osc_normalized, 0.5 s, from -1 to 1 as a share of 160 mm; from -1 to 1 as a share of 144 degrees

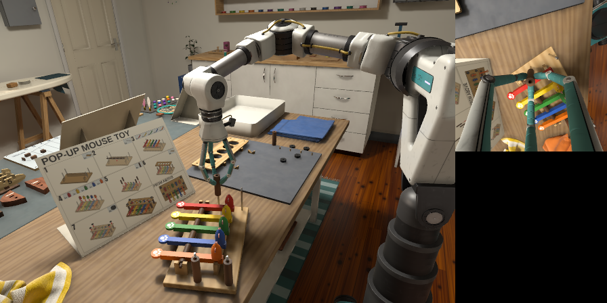R 550 -72 128, -1 1 -100, -50 87 1, 13, tips 0 -15 198, 12 6 199, -9 5 199. Base. Camera 313 690 612, 23 -87 -44, -97 -23 -4

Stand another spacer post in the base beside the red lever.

[-0.002, -0.002, -0.227, 0.000, 0.000, 0.000, 1.00, 0.000, 0.000, 0.000, 0.000, 0.000, 0.000, 0.000, 0.000, 0.000, 0.000, 0.000, 0.000]
